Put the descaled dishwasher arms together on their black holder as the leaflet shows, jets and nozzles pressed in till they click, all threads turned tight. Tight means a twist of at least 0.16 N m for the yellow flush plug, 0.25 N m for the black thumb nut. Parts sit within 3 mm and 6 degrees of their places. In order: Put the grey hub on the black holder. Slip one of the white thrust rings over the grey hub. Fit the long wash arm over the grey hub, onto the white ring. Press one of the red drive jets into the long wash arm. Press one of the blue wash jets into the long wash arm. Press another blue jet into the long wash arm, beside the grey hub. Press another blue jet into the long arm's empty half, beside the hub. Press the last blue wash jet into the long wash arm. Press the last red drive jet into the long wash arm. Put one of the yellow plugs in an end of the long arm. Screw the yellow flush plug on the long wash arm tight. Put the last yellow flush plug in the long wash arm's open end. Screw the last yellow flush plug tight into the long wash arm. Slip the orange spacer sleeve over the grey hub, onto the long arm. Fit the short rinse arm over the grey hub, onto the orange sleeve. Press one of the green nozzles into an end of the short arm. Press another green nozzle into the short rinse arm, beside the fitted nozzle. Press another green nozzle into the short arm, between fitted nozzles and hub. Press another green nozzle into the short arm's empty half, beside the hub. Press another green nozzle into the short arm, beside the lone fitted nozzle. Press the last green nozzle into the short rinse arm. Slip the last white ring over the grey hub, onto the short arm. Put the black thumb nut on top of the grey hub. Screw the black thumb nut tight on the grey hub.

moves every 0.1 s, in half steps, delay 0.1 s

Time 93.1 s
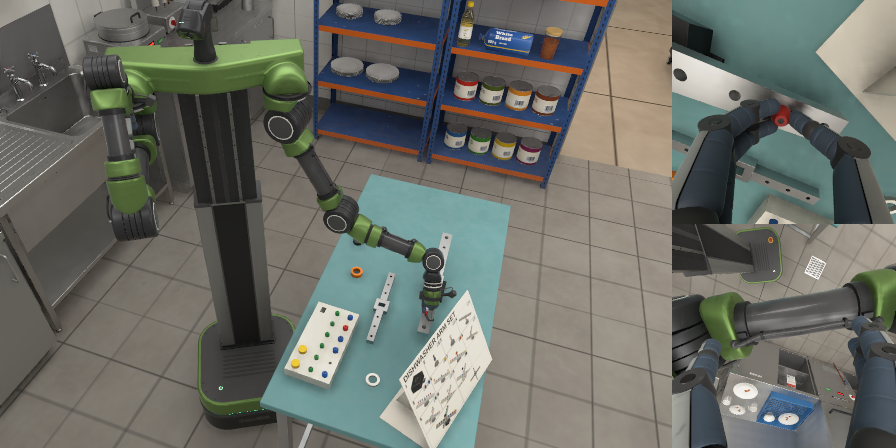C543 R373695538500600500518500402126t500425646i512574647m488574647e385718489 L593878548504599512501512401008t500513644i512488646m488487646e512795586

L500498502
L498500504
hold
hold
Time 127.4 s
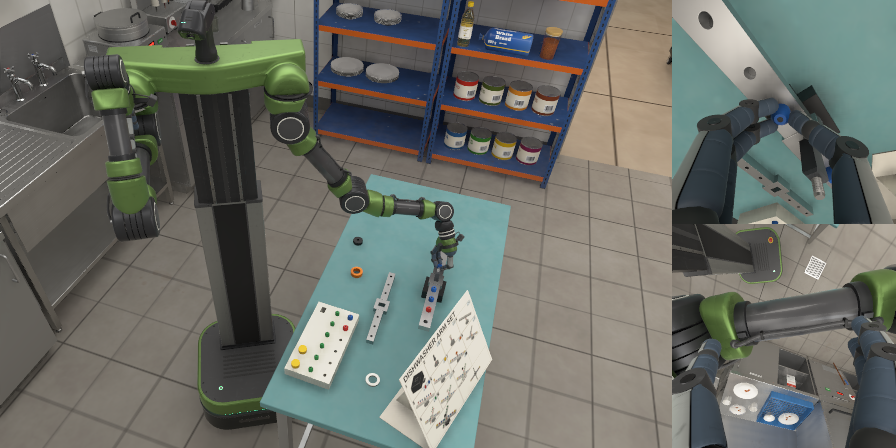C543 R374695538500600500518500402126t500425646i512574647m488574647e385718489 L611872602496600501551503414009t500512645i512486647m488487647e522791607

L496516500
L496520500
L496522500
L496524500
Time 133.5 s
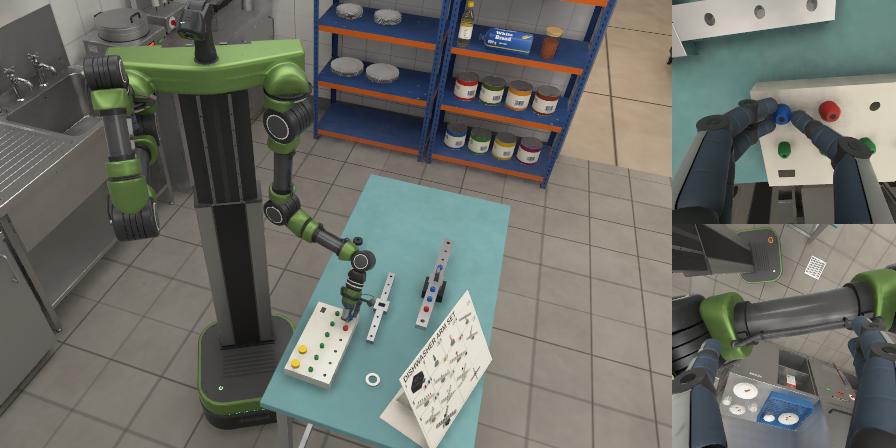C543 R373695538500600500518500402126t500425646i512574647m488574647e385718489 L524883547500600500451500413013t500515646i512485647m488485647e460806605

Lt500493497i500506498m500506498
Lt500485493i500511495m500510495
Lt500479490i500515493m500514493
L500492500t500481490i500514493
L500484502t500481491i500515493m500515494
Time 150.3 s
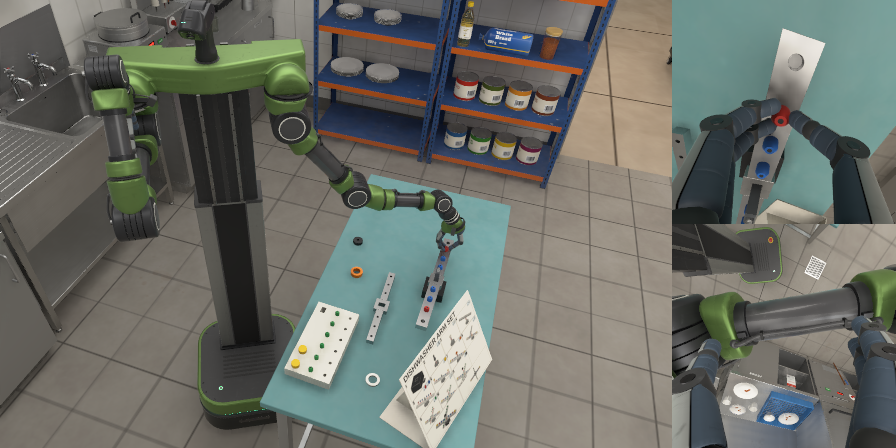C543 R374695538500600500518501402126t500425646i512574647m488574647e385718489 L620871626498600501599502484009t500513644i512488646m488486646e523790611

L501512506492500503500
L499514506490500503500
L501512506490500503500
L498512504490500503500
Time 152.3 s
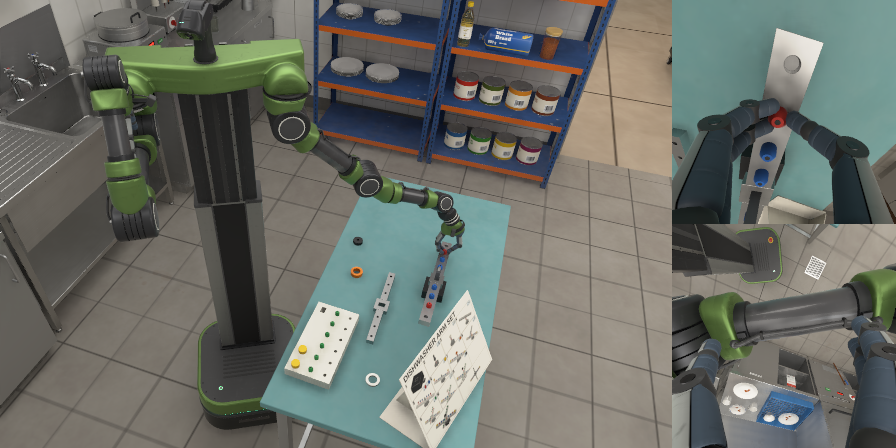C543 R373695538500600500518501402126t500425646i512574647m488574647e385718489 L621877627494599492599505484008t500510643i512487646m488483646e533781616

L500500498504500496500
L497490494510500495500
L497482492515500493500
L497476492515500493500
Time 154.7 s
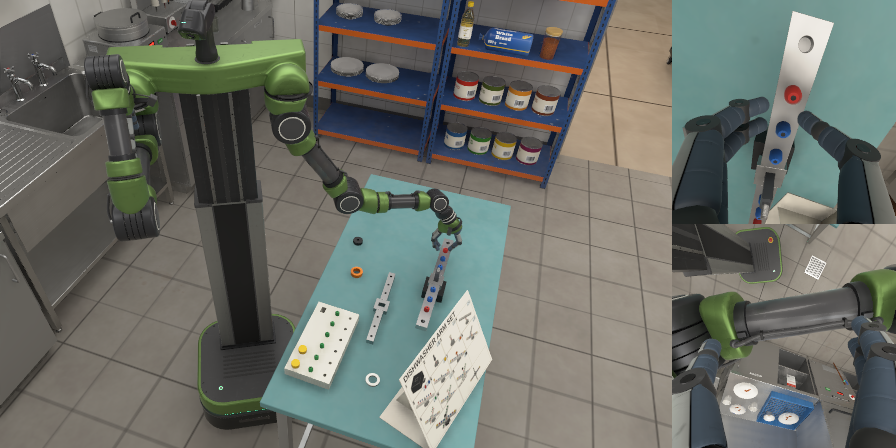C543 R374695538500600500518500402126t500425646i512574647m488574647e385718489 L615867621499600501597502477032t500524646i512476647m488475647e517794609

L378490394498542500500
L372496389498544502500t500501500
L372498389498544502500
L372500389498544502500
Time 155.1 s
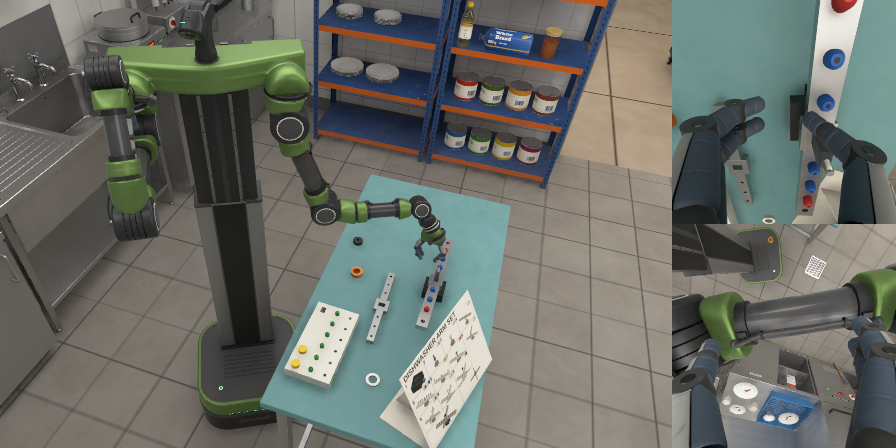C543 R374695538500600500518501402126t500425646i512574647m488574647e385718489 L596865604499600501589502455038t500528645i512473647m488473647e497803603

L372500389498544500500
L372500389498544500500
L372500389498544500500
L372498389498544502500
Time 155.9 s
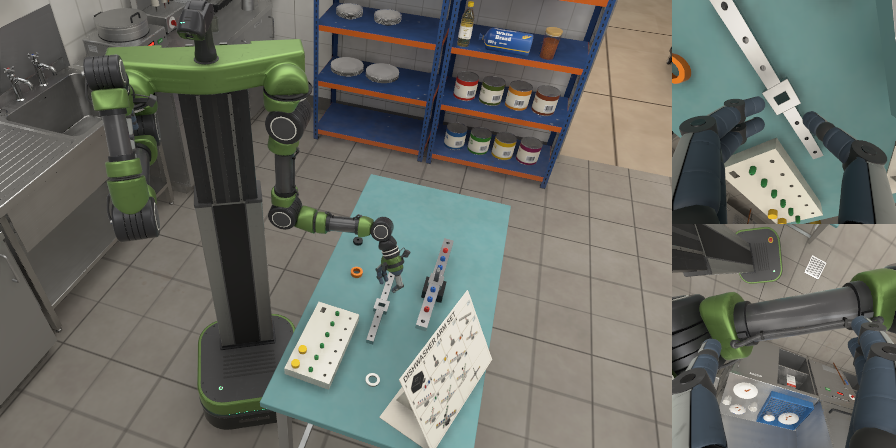C543 R373695538500600500518501402126t500425646i512574647m488574647e385718489 L556865568500600502558502419038t500528645i512473647m488473647e464807601

L372500391496544502500
L372500389498544502500
L374500389498544502500
L374500389498544500500
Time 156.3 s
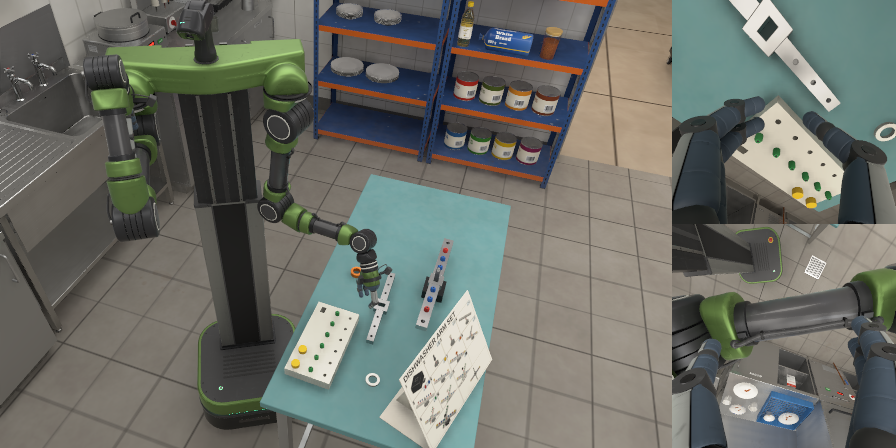C543 R373695538500600500518500402126t500425646i512574647m488574647e385718489 L536865550500600502537502407038t500528645i512473647m488473647e455806608

L374500389496544502500
L374500389496544502500
L374500389498544502500
L374500387498544502500
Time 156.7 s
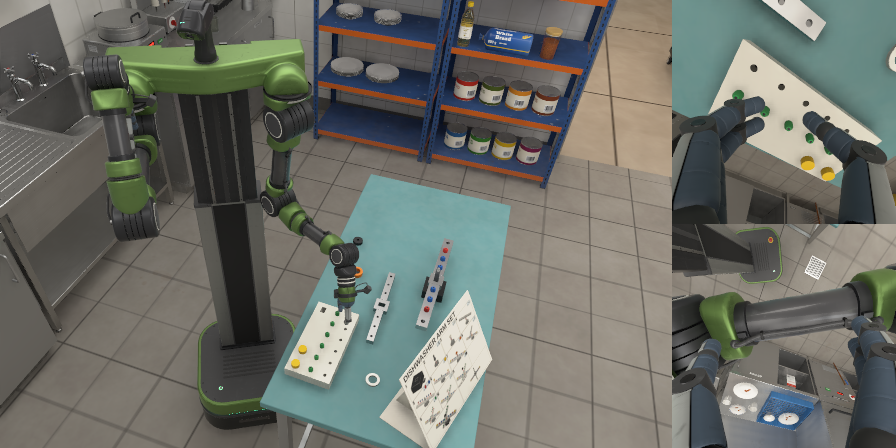C543 R373695538500600500518500402126t500425646i512574647m488574647e385718489 L516865532500600501513501401038t500528645i512473647m488473647e456805614

L374500387498544500500
L374500387496544502500
L374504389496544502500
L381518396498542502500
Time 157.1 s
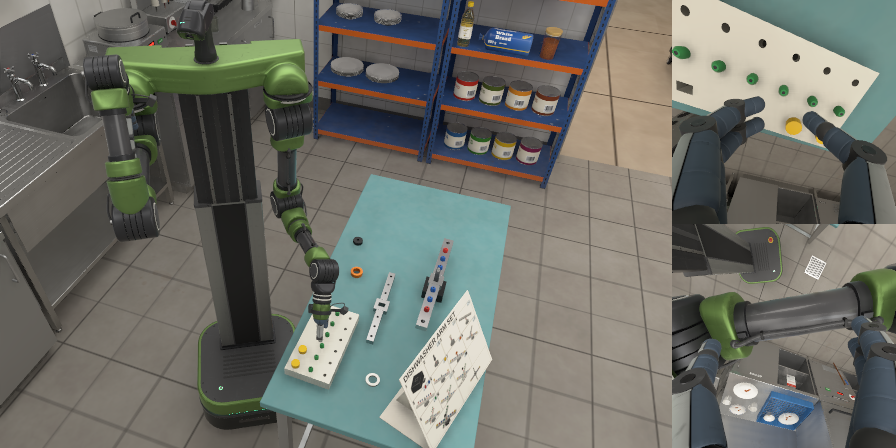C543 R373695538500600500518500402126t500425646i512574647m488574647e385718489 L496865514501600501489501401038t500528645i512473647m488473647e464806612

L391534405498538502500
L420544429498528502500
L446544453498518502500
L472532476
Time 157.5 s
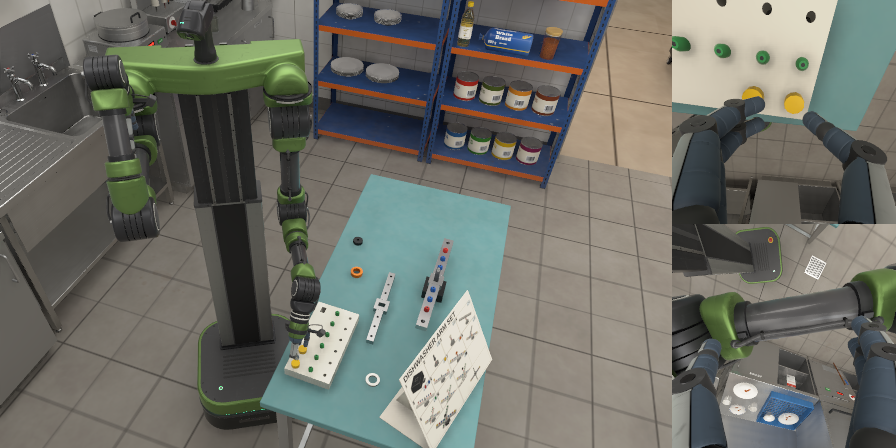C543 R373695538500600500518501402126t500425646i512574647m488574647e385718489 L480870500500600501470501405038t500528645i512473647m488473647e469807602

hold
hold
hold
hold
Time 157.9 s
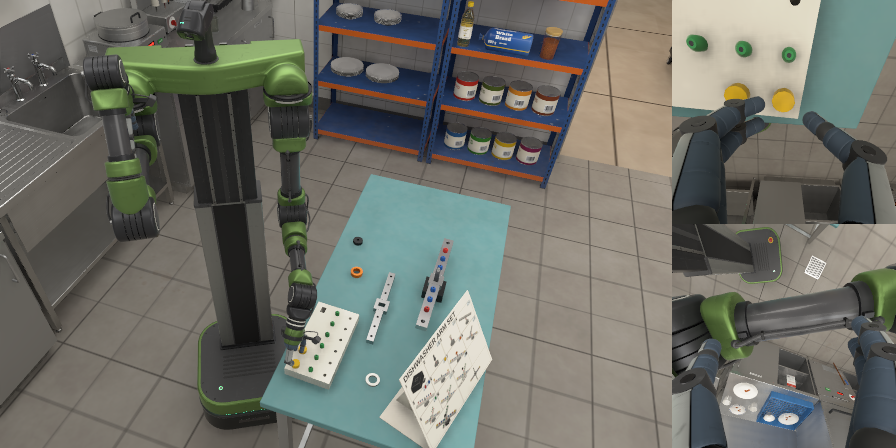C543 R373695538500600500518500402126t500425646i512574647m488574647e385718489 L477873498500600501467500406038t500528645i512473647m488473647e470807599

hold
L500512500
L500526500
L500542502
L500550502498500500500
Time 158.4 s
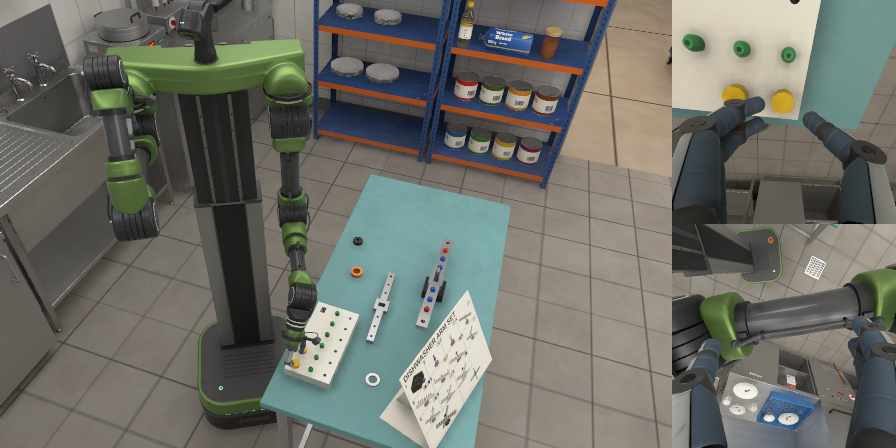C543 R373695538500600500518501402126t500425646i512574647m488574647e385718489 L477875498500600501467500406038t500528645i512473647m488473647e470807599

L500544502
L500534502t500496500i500505500m500504500
Li500506500m500505500
L500508502t500495500m500505500
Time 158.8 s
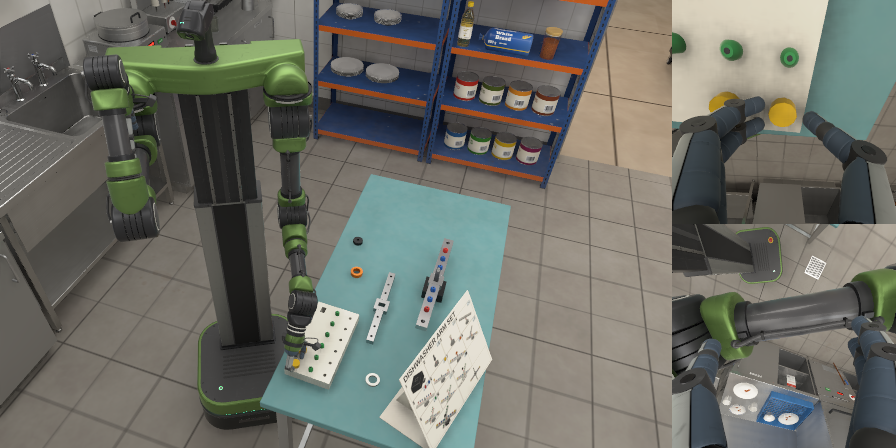C543 R373695538500600500518500402126t500425646i512574647m488574647e385718489 L478882498500600500467500406036t500527645i512474647m488474647e470807598

Lt500496500i500506500m500505500
Lt500496500i500506500m500505500
Lt500496500i500506500m500505500
Lt500501500i500501500m500505500
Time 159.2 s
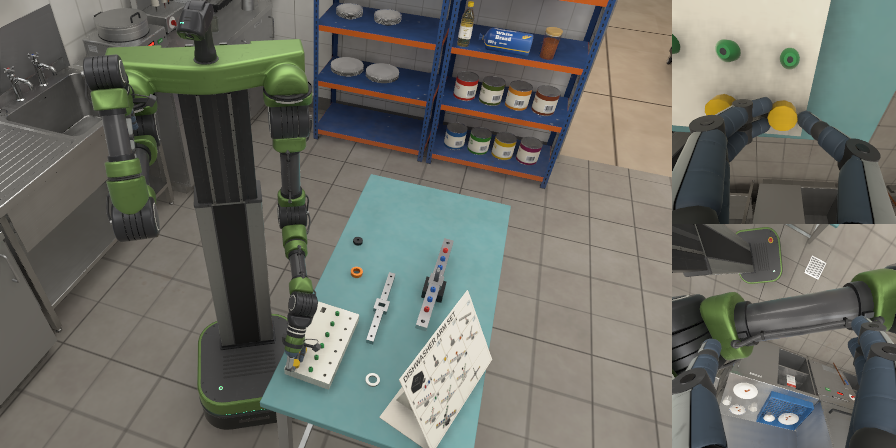C543 R373695538500600500518500402126t500425646i512574647m488574647e385718489 L478884498500600500467500406024t500522645i512481647m488480647e470807598

Lt500497499i500504499m500503499
Lt500490497i500508497m500507498
Lt500485494i500512495m500510496
Lt500489496i500509497m500508497
L500492502t500489496i500510497m500509497
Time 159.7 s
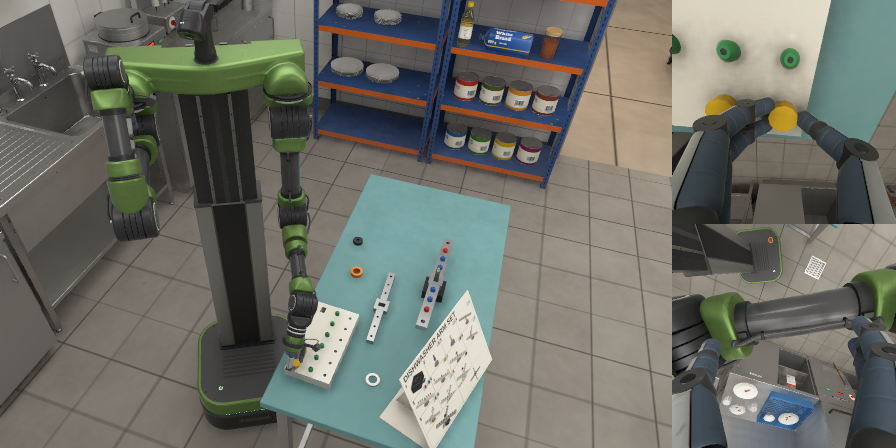C543 R373695538500600500518500402126t500425646i512574647m488574647e385718489 L478884498500600500467500406021t500520645i512483647m488482647e470807598

L500484502
L500476502i500511496m500510496
L502472502t500489496
L515468507500496500500t500488496
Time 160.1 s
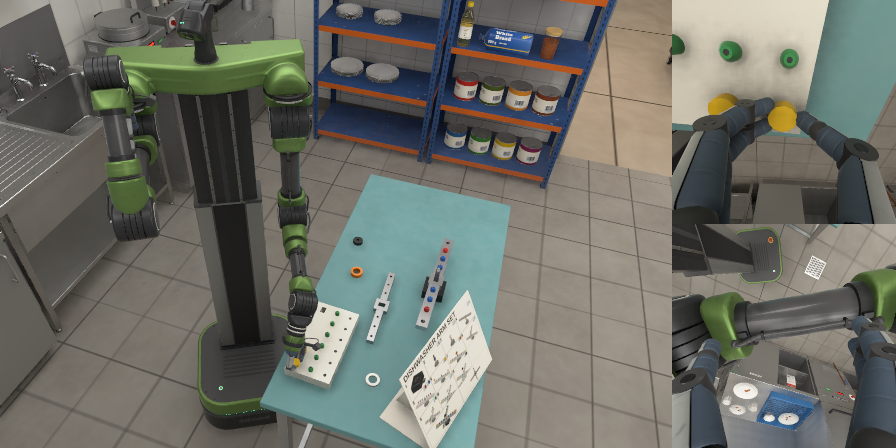C543 R373695538500600500518501402126t500425646i512574647m488574647e385718489 L478882498500600500467500406021t500520645i512482647m488482647e470807598

L531460515500490500500i500511496m500510497
L561440527500480500500
L588422537500472500500t500487496i500512496m500511497
L608418543500464500500m500511496
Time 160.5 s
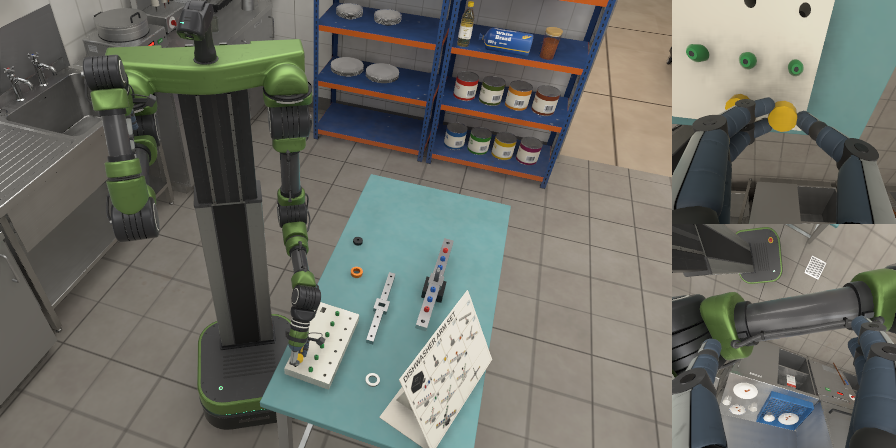C543 R373695538500600501518501402126t500425646i512574647m488574647e385718489 L482876499500600500471499404020t500520645i512483647m488482646e469807600

L623426548502460498500t500485495i500513496m500513496
L633448553502456498500i500513495
L643470556502454498500
L648486557502452500500m500513495
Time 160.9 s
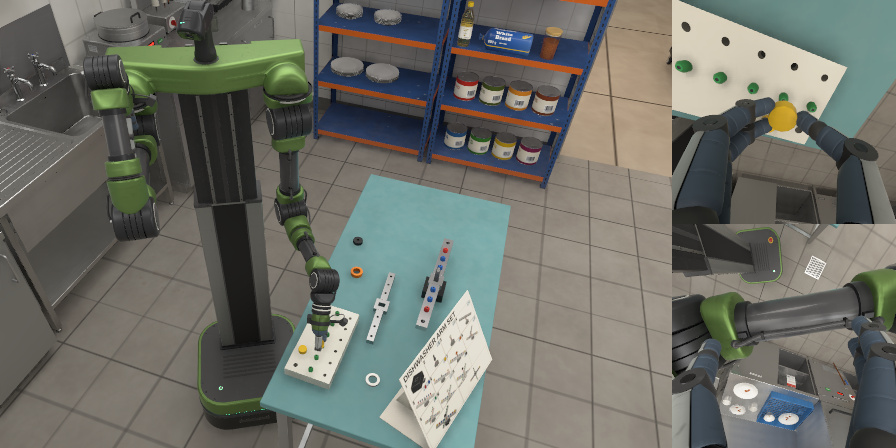C543 R373695538500600500518500402126t500425646i512574647m488574647e385718489 L500864506500600499492499400020t500520645i512483647m488482647e468807604

L652496557500452500500
L652498559500452498500
L652500559500452498500
L652500561502452498500
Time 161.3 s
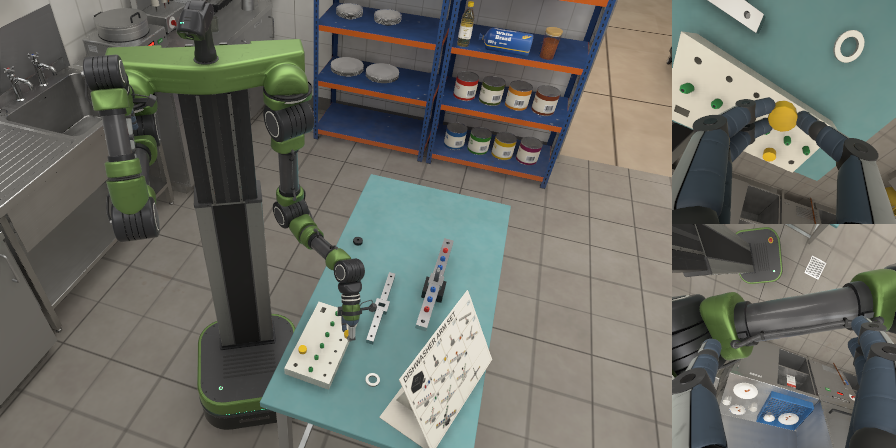C543 R373695538500600501518501402126t500425646i512574647m488574647e385718489 L524862515499600499518499402020t500520645i512483647m488482646e469807601

L654498559502450498500
L654500559502450498500
L654500559502450498500
L654498559502452498500
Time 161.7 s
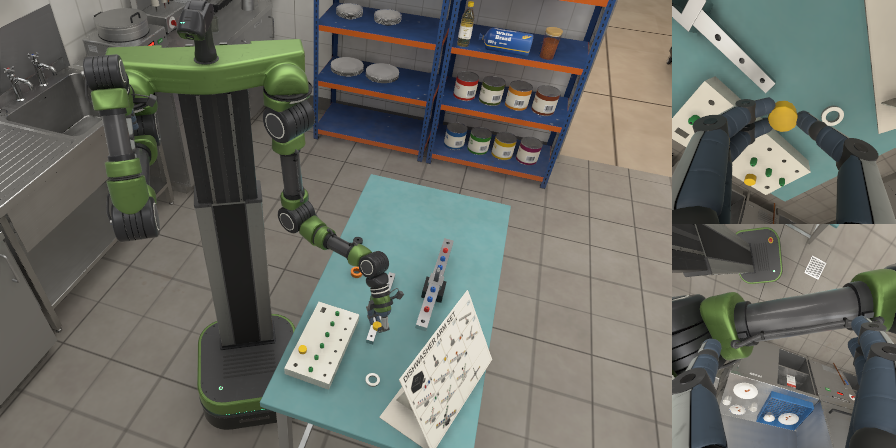C543 R373695538500600500518500402126t500425646i512574647m488574647e385718489 L549862524499600499544500410020t500520645i512483647m488482646e475807596

L652498559502452498500
L648500557500452498500
L635504554500456498500
L604510541500466498500
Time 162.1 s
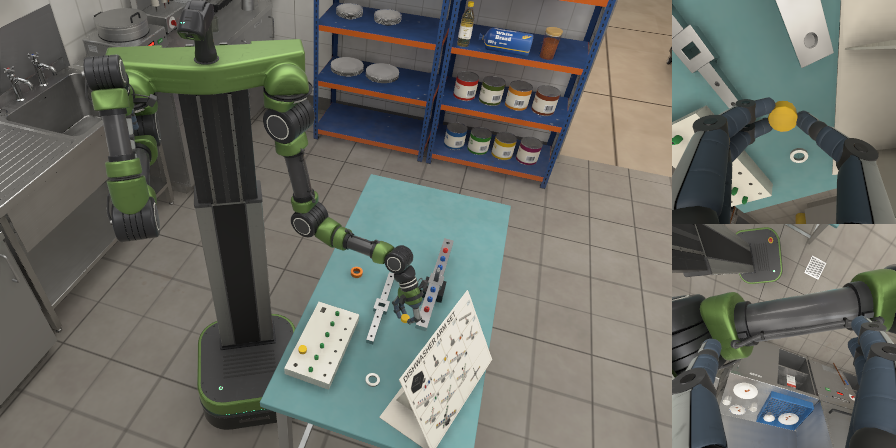C543 R374695538500600500518500402126t500425646i512574647m488574647e385718489 L573863533499600500566500425020t500520645i512483647m488482646e487805590

L571514528502478498500
L535512515502488498500
hold
L502500504
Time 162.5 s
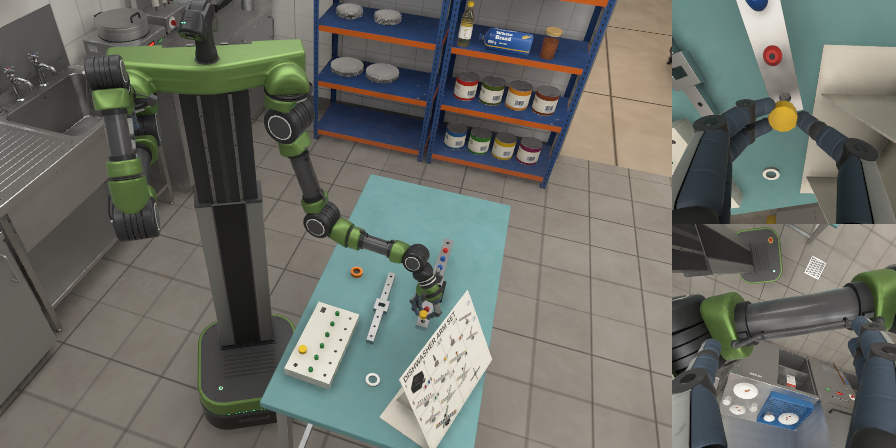C543 R374695538500600500518500402126t500425646i512574647m488574647e385718489 L587865538499600500577500436020t500520645i512483647m488482646e496802587

hold
hold
hold
hold
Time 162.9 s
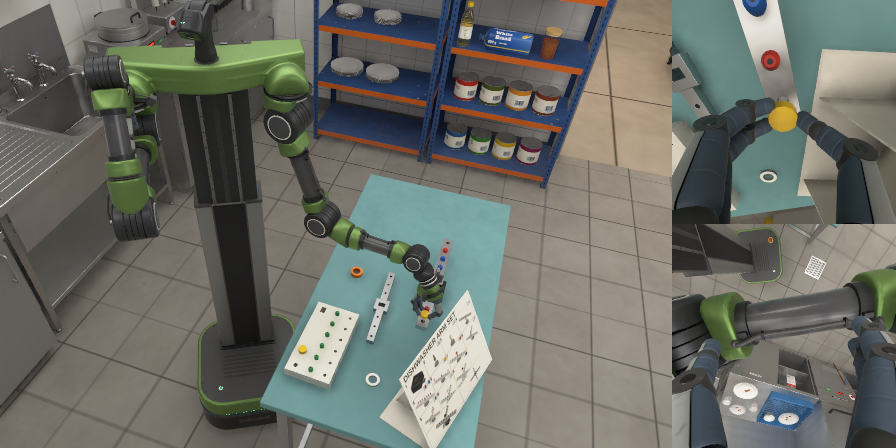C543 R374695538500600500518500402126t500425646i512574647m488574647e385718489 L588865538500600500577500437020t500520645i512483647m488482646e496802587

hold
L496496500
hold
hold
hold
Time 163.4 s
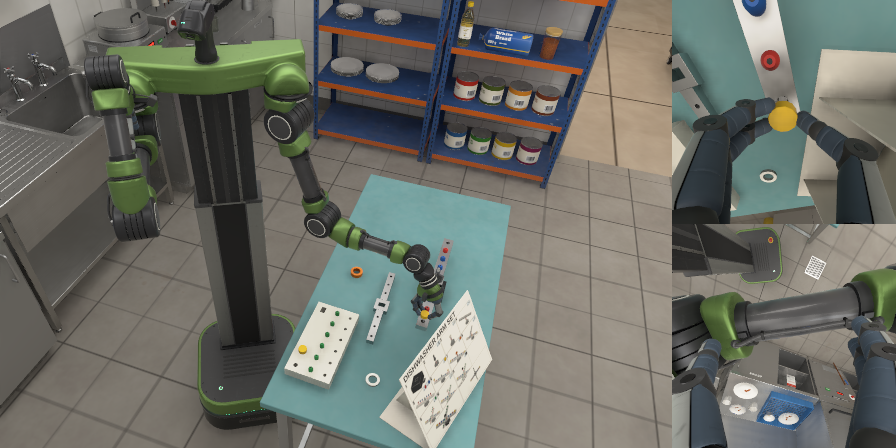C543 R374695538500600500518501402126t500425646i512574647m488574647e385718489 L588865538500600500577500437020t500520645i512483647m488482646e496802587

hold
L498508502498500502500
L498518504
L498528504
L498530504498500502500
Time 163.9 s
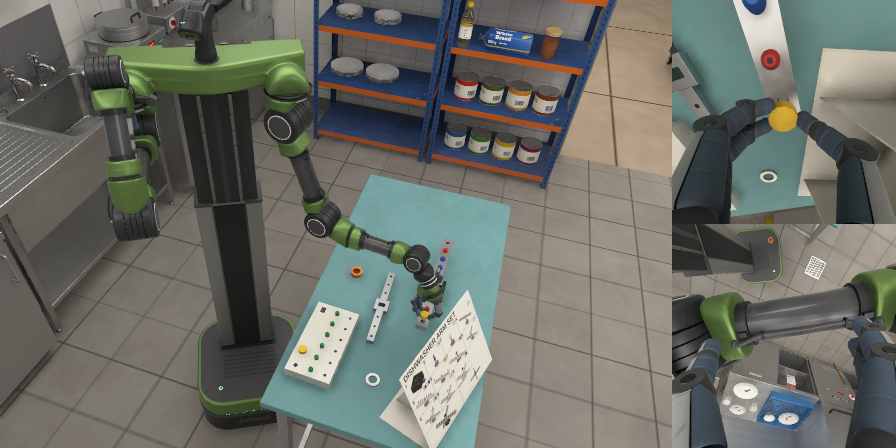C543 R374695538500600500518500402126t500425646i512574647m488574647e385718489 L588866538500600500577500437020t500520645i512483647m488482646e497802587

L498526502
L498520502
hold
hold
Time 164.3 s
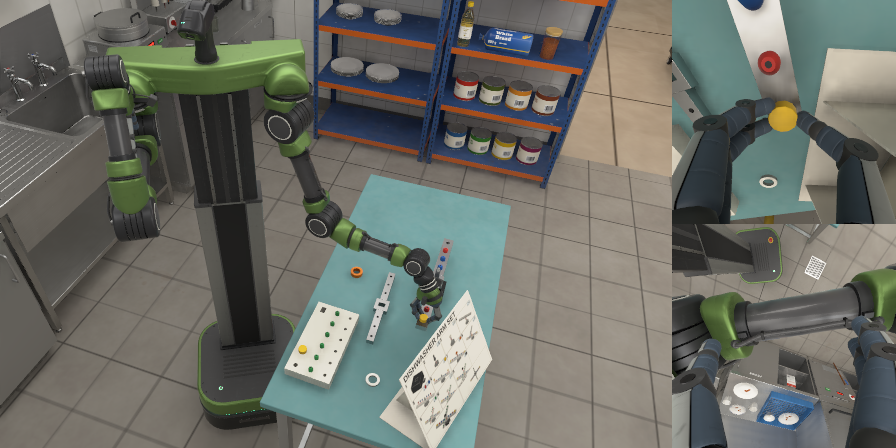C543 R374695538500600500518500402126t500425646i512574647m488574647e385718489 L588871538498600499577501437020t500520645i512483647m488482646e497802587

hold
hold
L496498502500540500500t500488496i500511497m500511496
L496498500500580500500t500490497i500509497m500509497
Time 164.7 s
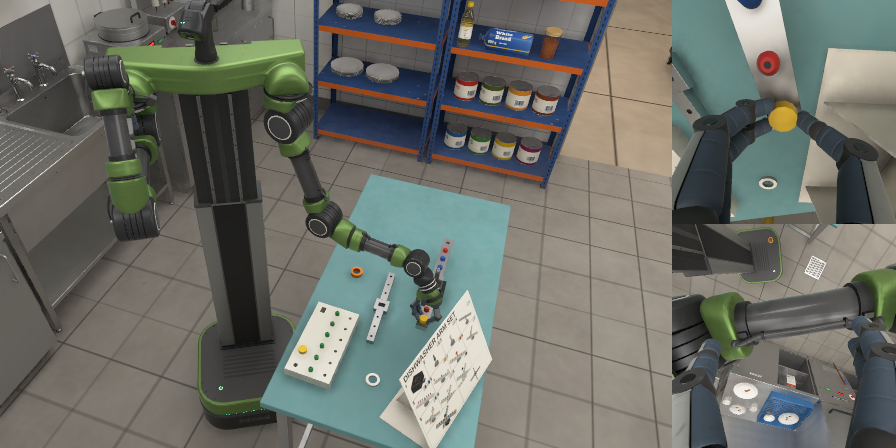C543 R374695538500600500518500402126t500425646i512574647m488574647e385718489 L588871538498600499577501436020t500520645i512483647m488482646e498802587

L498498500500618500500t500492498i500508498m500508498
L500498500500636500500t500493498i500507498m500507498
L500498500498646500500t500493498i500506498m500506498
L500498500498650500500t500494498i500505498m500505498
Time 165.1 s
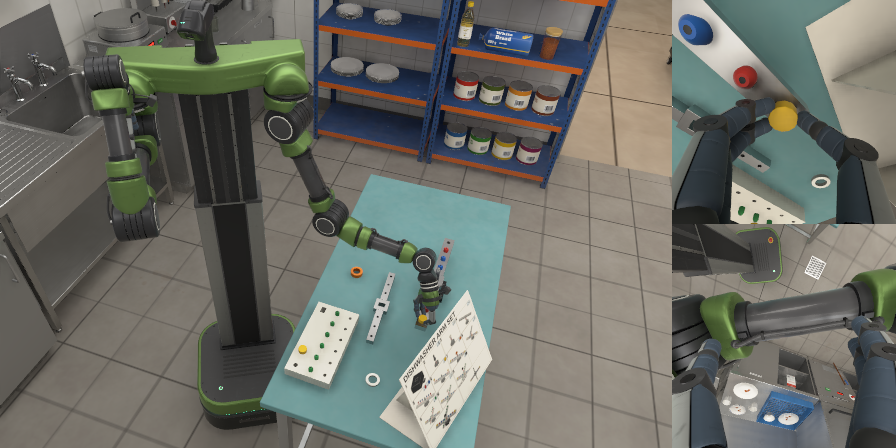C543 R374695538500600500518500402126t500425646i512574647m488574647e385718489 L587872538498600502526503404021t500521645i512483647m488482647e503800586

L498496498496650502500t500495499
L498496500498650502500i500504499m500504498
L496496500498650502500t500494498i500505498m500505498
L496496500500650502500t500494498
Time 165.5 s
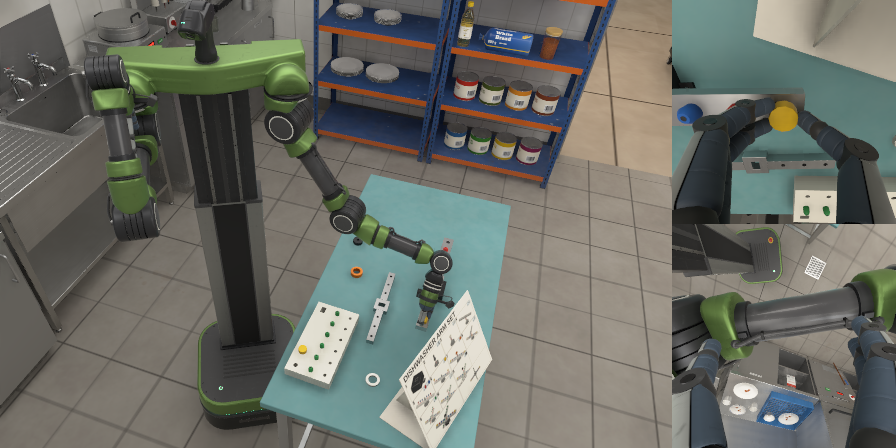C543 R374695538500600500518500402126t500425646i512574647m488574647e385718489 L588872538500600502447502415022t500521645i512483647m488482646e517792582

L494494501500618504500t500497499i500502499m500502499
L494494503500572504500t500501500i500499500m500499500
L492494503t500502500i500498500m500498500
Lt500504500i500497500m500497500
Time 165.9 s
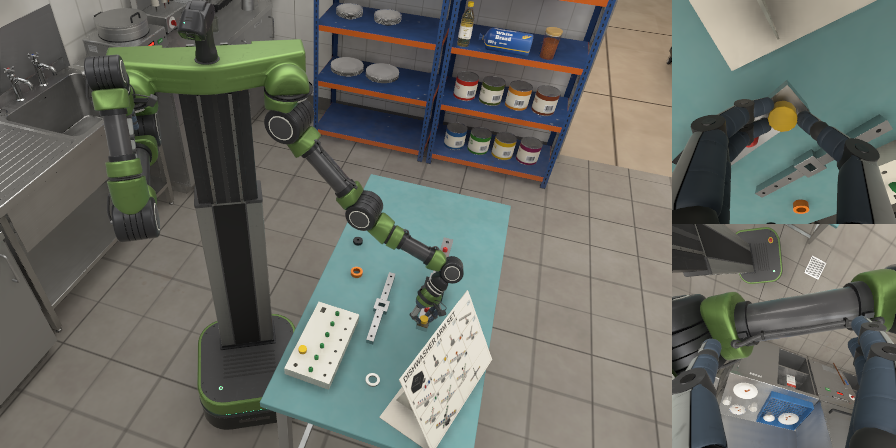C543 R374695538500600500518501402126t500425646i512574647m488574647e385718489 L588872538501600502408501460024t500522645i512481647m488481646e530781575

L496496502500470500500t500504500i500496500m500496500
L498496502500422500500i500494500m500495500
L498496504500382500500i500496500m500497500
L496496504498362500500
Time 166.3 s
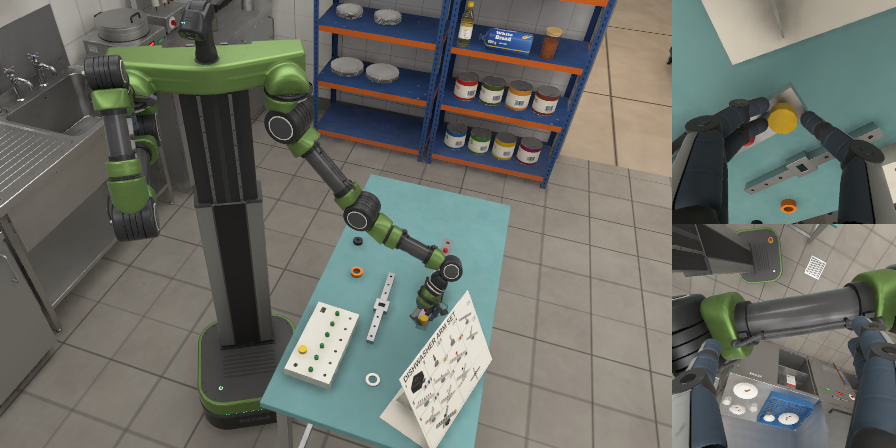C543 R374695538500600500518500402126t500425646i512574647m488574647e385718489 L588872538500600502418501442033t500526645i512476647m488476646e528783576

L496496502498354498500
L496496500498352498500
L496496500498350496500
L496496500498352496500
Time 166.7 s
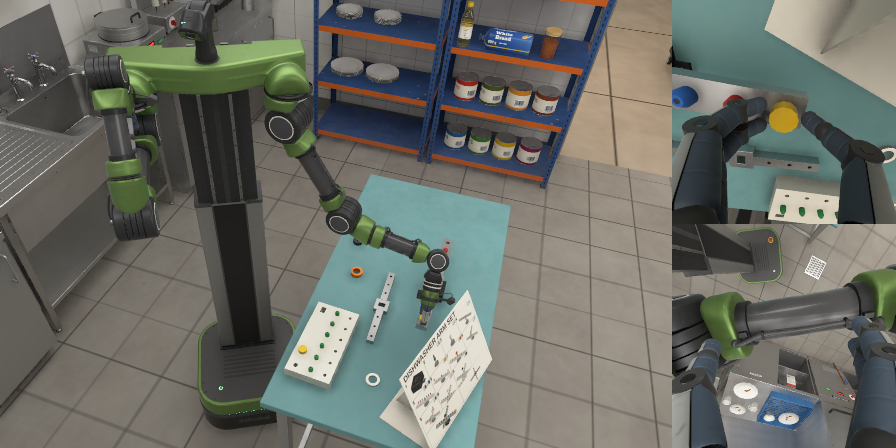C543 R374695538500600500518500402126t500425646i512574647m488574647e385718489 L588872538499600502484502401034t500526645i512475647m488475646e514794584

L496496500498356496500
L498496500497362494500
L500496498497384494500t500495500i500505500m500505500
L502496498497424494500
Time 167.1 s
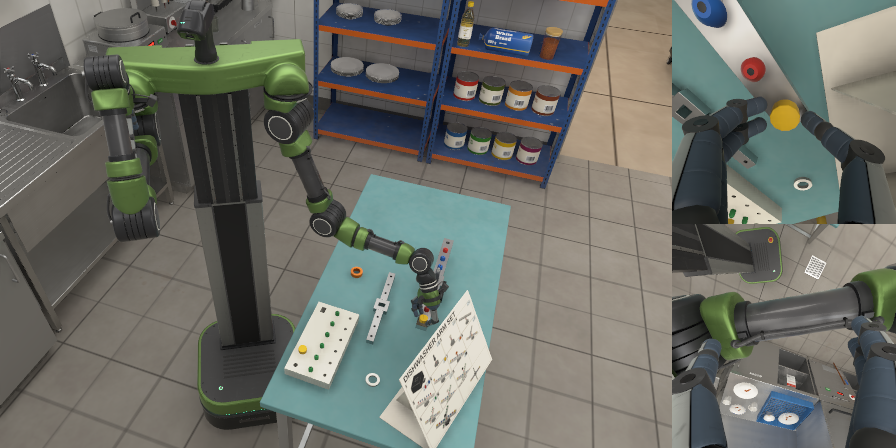C543 R374695538500600500518501402126t500425646i512574647m488574647e385718489 L587872539498600501560502420034t500526645i512475647m488475646e501801587

L500496500t500495500i500505500m500505500
L500498502500486498500i500502499m500502499
L498498502500512498500t500491497i500508498m500507498
L496498502502552500500t500487495i500510496m500509497
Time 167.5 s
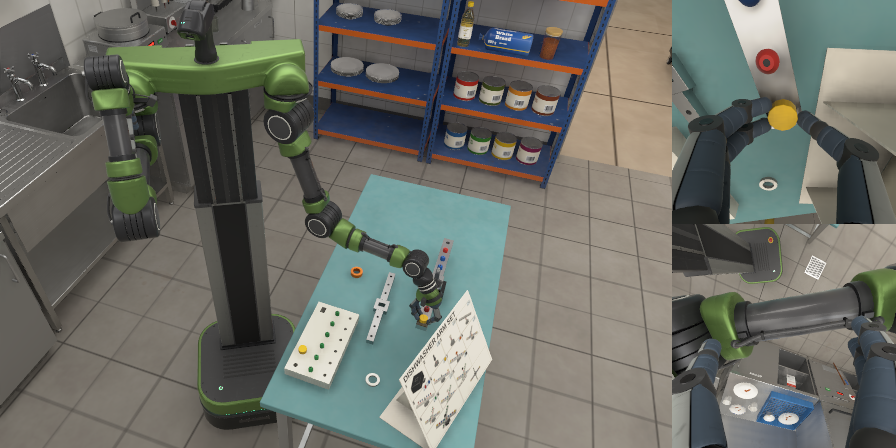C543 R374695538500600500518501402126t500425646i512574647m488574647e385718489 L588872538499600500577500436024t500521645i512480647m488481646e497802587

L496498502502590500500t500490496i500509497m500507498
L498498502500620500500t500490496i500509497m500508498
L500498500498638500500t500488496i500511497m500509497
L500496500496646500500t500486495i500512496m500510497
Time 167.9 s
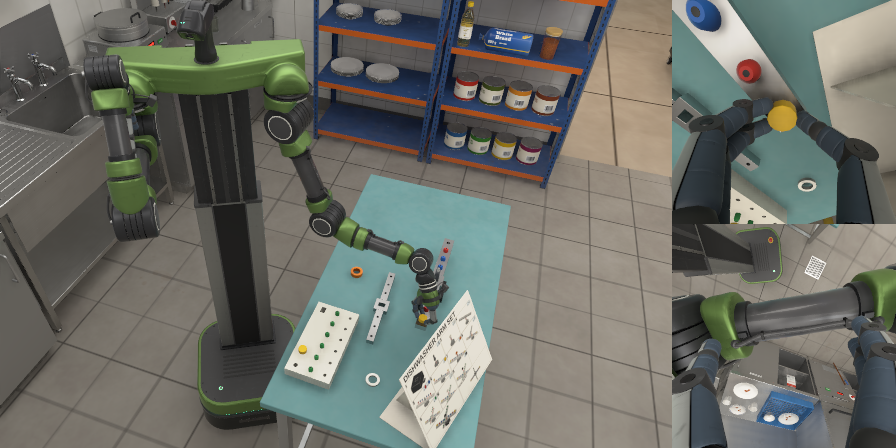C543 R373695538500600500518501402126t500425646i512574647m488574647e385718489 L587872538499600502540502408021t500519644i512481646m488482646e501801587

L500496500496650500500t500484494i500513496m500512496
L498496500496652500500t500482493i500514495m500513496
L498496502498652502500t500483493
L496496502498652502500m500512496
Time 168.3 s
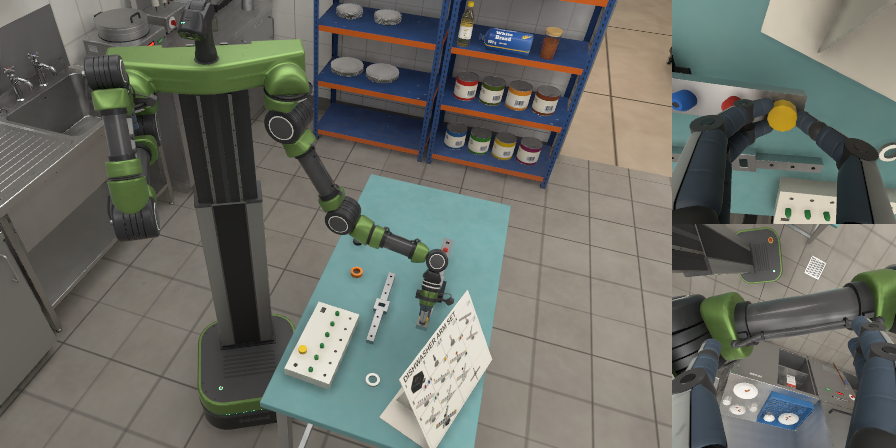C543 R374695538500600500518500402126t500425646i512574647m488574647e385718489 L587872538501600501460502408020t500519644i512482646m488483646e513795584

L496494502498644504500t500488495i500510497m500509497
L494494503498604504500t500496499i500503499m500503499
Lt500501500i500499500m500499500
L492494501500524502500t500502500i500498500m500498500
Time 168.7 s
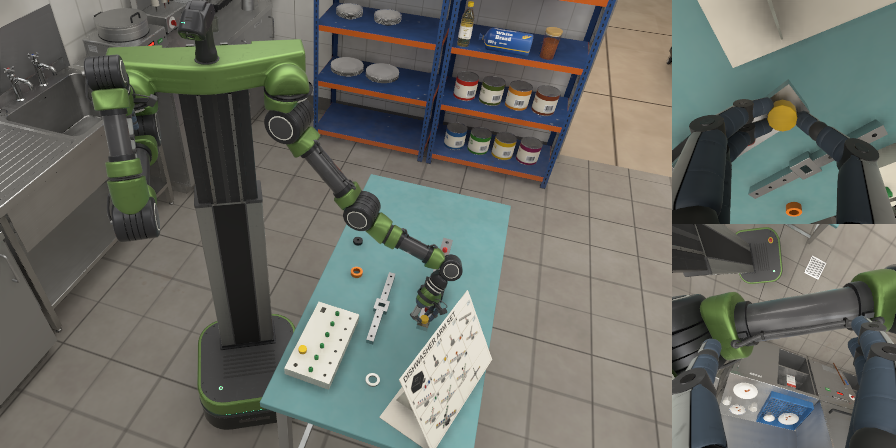C543 R374695538500600500518501402126t500425646i512574647m488574647e385718489 L588872538501600500410501456021t500520645i512481646m488482646e528783577

Lt500503500i500497500m500497500
Lt500503500i500497500m500497500
Lt500502500
Lm500498500
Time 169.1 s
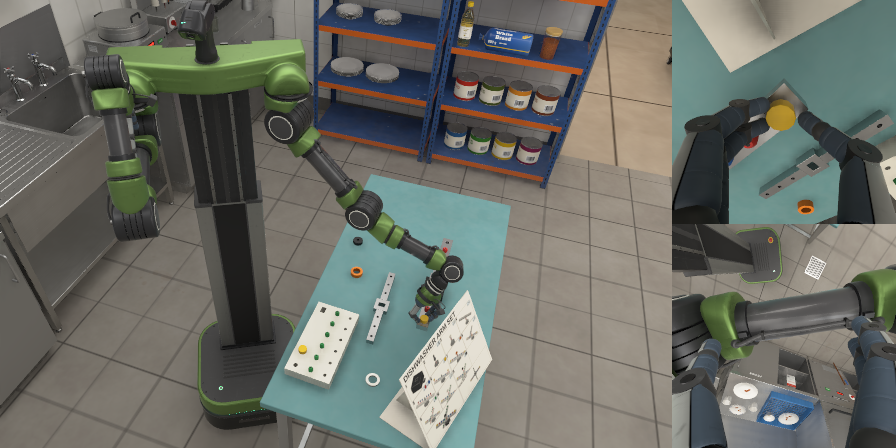C543 R374695538500600500518500402126t500425646i512574647m488574647e385718489 L587872538500600500407500462028t500523645i512477646m488478646e530781575

L498498502
hold
hold
Lt500501500i500499500m500499500
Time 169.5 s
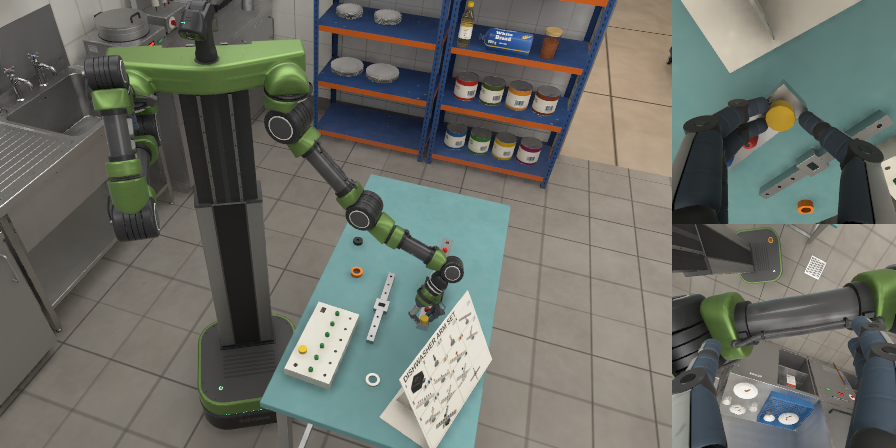C543 R374695538500600500518501402126t500425646i512574647m488574647e385718489 L587872538500600500407500462030t500524645i512476646m488477646e530781575

Lt500502500
Lt500502501i500499500m500499500
L494496503i500499500m500499500
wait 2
L496496502
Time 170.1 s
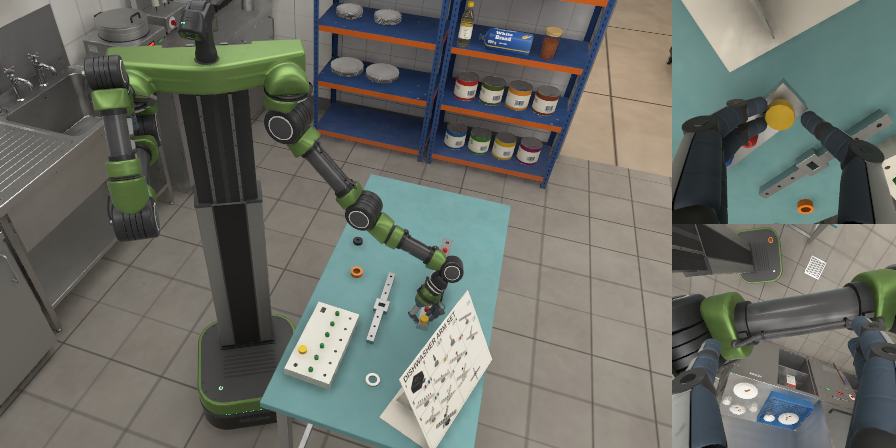C543 R374695538500600500518500402126t500425646i512574647m488574647e385718489 L587872538500600500407500462033t500526646i512475647m488476646e530781575

hold
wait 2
L498498502500454500500
L498498502500408500500
L498498502500370500500
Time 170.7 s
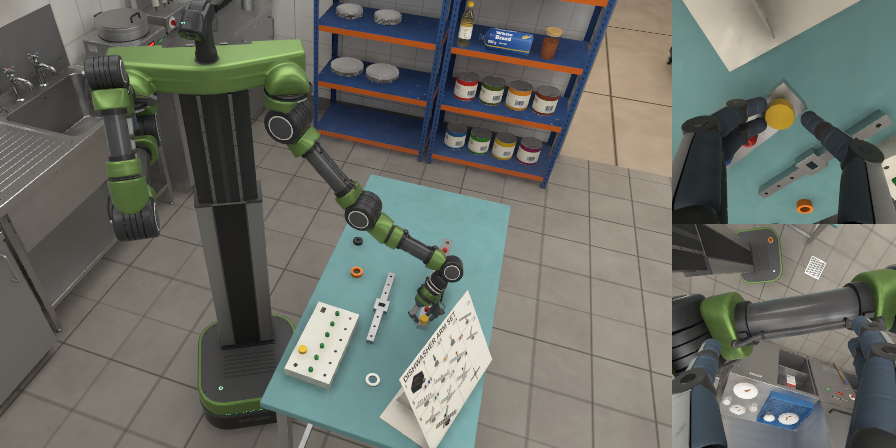C543 R374695538500600500518501402126t500425646i512574647m488574647e385718489 L587871538500600500409500458033t500526646i512475647m488475646e529782576

L496496502498358500500
L496496500498354498500
L496496500498352498500
L496496500498350498500
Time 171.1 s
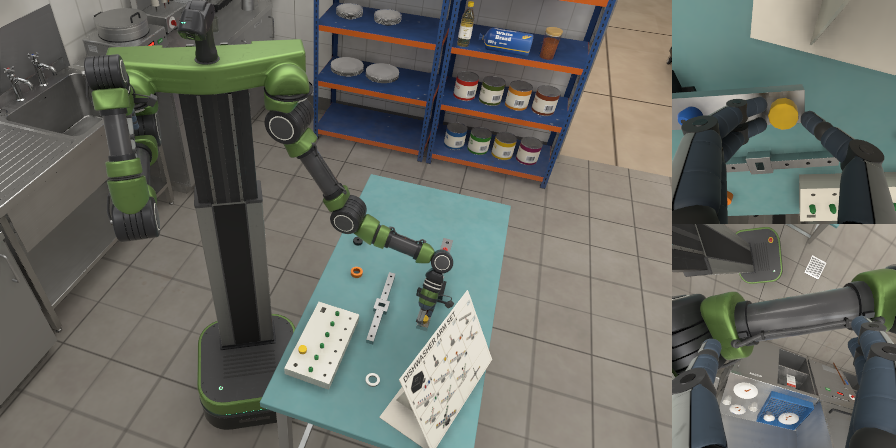C543 R374695538500600500518500402126t500425646i512574647m488574647e385718489 L587872539500600501461501408033t500526646i512475647m488475646e516793583

L498496500498352498500
L498496500498356498500
L500496498498364496500t500498500i500502500m500501500
L500496498497396494500t500499500i500505500m500504500
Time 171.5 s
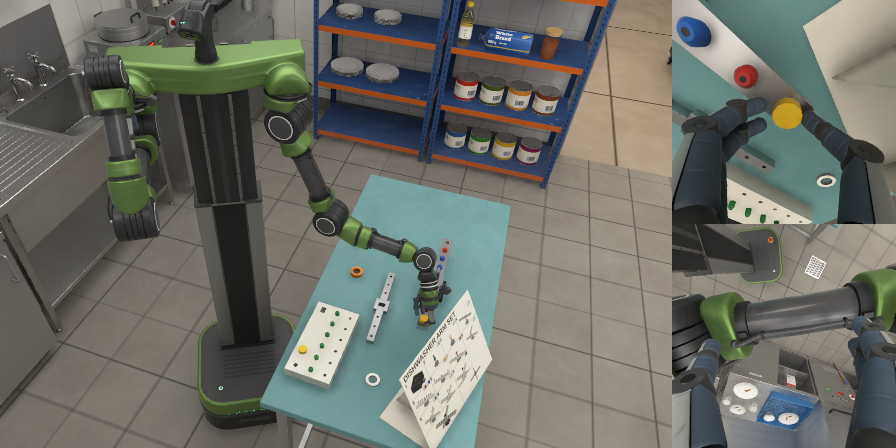C543 R374695538500600500518501402126t500425646i512574647m488574647e385718489 L587872539498600501540502409034t500526646i512475647m488475646e502800587

L500496498497436494500
L500496500i500505500m500504500
Lt500498500i500501500m500500501
L498498502502526500500t500490497i500506498m500505498
